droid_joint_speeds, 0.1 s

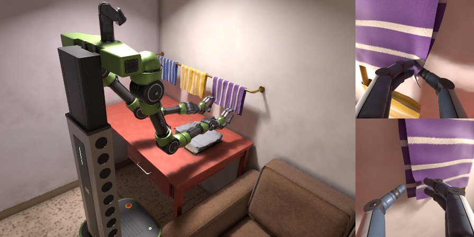R joints 0 15 80 -9 -27 9, 796 -238 990, 94 -7 33, -33 2 94, 36, tips 0 -27 146, 12 26 147, -12 26 146. L joints -25 31 60 -40 -30 44, 835 -35 1014, 94 -7 32, 32 -3 -95, 2, tips 0 9 146, 12 -10 146, -12 -10 146. Torso joints 598. Base. Camera -538 -1050 1747, 62 62 -47, 72 -69 4

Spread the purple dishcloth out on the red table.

[0.00, 0.03, 0.06, 0.02, -0.09, -0.03, 0.77, 0.000, 0.020, -0.010, 0.000, -0.020, -0.010, 0.000, 0.000, -0.010, 0.00, 0.00, 0.01, 0.00, 0.00, 0.00, 1.00, 0.000, -0.015, 0.000, 0.000, 0.012, 0.000, 0.000, 0.012, 0.000, 0.000, 0.000, 0.000, 0.00]
